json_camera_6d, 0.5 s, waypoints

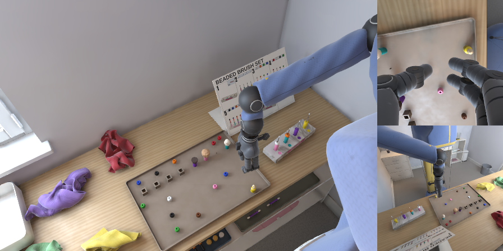R 232 149 1285, 5 60 80, 30 76 -58, 24, tips 0 -24 176, 15 23 178, -15 23 178. Base. Camera 1258, -6 -61 -79
{"arm": {"position": [0.232, 0.149, 1.285], "rotation": [0.953, -0.269, 0.140, 0.299, 0.757, -0.581], "gripper": 0.024, "thumb": [0.000, -0.024, 0.176], "index": [0.015, 0.023, 0.178], "middle": [-0.015, 0.023, 0.178]}, "base": [0.000, 0.000, 0.000]}

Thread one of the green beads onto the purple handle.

{"arm": {"position": [0.079, 0.268, 1.240], "rotation": [0.951, -0.273, 0.148, 0.306, 0.743, -0.595], "gripper": 0.024, "thumb": [0.000, -0.024, 0.176], "index": [0.015, 0.022, 0.178], "middle": [-0.015, 0.022, 0.178]}, "base": [0.000, 0.000, 0.000]}
